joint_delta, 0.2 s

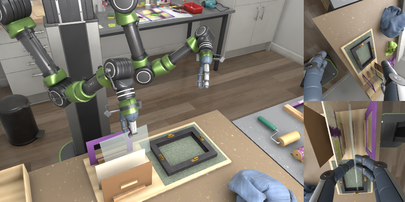R joints -40 26 104 -22 -95 -154, 523 99 180, 1 0 -100, -100 -9 -1, 0, tips 0 -6 144, 12 7 146, -12 7 146. L joints 70 6 124 79 -106 128, 365 490 204, 48 -22 -85, 77 -36 53, 126, tips 0 75 145, 12 -74 147, -12 -74 147. Torso joints 550. Base. Camera 1157 -65 809, -75 29 -60, 35 94 1

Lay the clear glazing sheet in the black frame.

R428526443432553564500t500524485i500479489m500481490 B500500500
